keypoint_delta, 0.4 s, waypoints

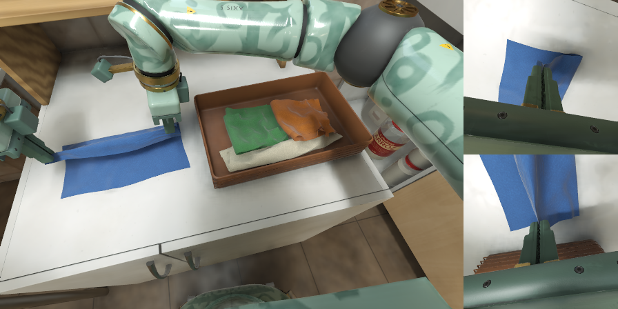R -134 362 279, -12 99 -3, -29 0 96, 2. L -370 362 208, 0 100 0, -28 0 96, 2. Base. Head -8 60. Camera 441, 0 87 50, 100 0 0

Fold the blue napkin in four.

R506529477501500496499500505 L508529477498500503501500494 B500500500
